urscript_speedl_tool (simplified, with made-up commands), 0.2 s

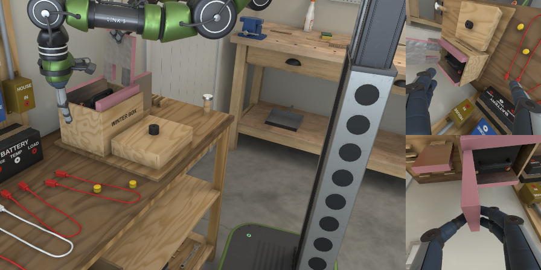R -240 301 1205, -59 76 27, -43 -1 -90, 15, tips 0 -16 145, 12 16 146, -12 16 146. L -296 374 897, 8 76 64, -10 64 -76, 126, tips 0 75 145, 12 -74 147, -12 -74 147. Base. Camera 642, 3 47 88, 100 -7 0

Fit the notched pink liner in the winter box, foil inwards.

right: speedl(in_tool([-0.008, -0.001, 0.035, 0.01, 0.18, -0.01]), a=5)
right: rq_move(254)
right: set_thumb([0.000, 0.000, 0.000])
right: set_index([0.000, 0.000, 0.000])
right: set_middle([0.000, 0.000, 0.000])
left: speedl(in_tool([0.000, 0.000, 0.000, 0.00, 0.00, 0.00]), a=5)
left: rq_move(0)
left: set_thumb([0.000, 0.000, 0.000])
left: set_index([0.000, 0.000, 0.000])
left: set_middle([0.000, 0.000, 0.000])
set_base([0.000, 0.000, 0.00])
